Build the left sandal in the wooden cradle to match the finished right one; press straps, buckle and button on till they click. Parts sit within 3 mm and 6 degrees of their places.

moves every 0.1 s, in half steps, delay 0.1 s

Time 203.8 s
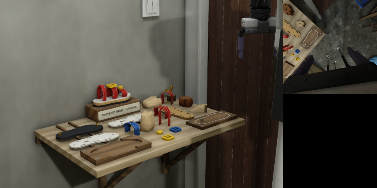C516 R602564580501600501600498506110e668522522

hold
B500502500
B500506500
B501513500
B501520500
B502527500
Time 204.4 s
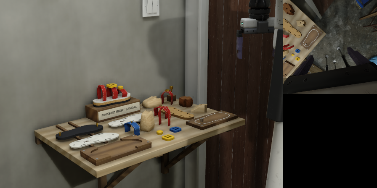C516 R598564578501600501600499506110e664522520

B502532500
B502537500
B502540500
B502543500
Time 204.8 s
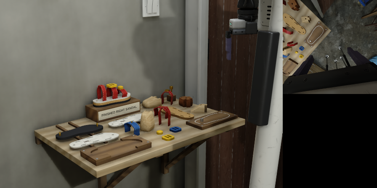C516 R587564573501600501600499506110e652522515

B502544501
B502545501
B502544500
B502543500
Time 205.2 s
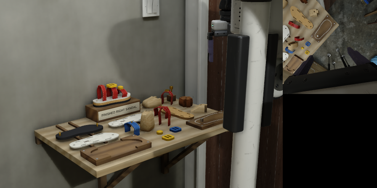C516 R570564566501600501600498506110e635522508

B502540500
B502536500
B502531500
B501525500
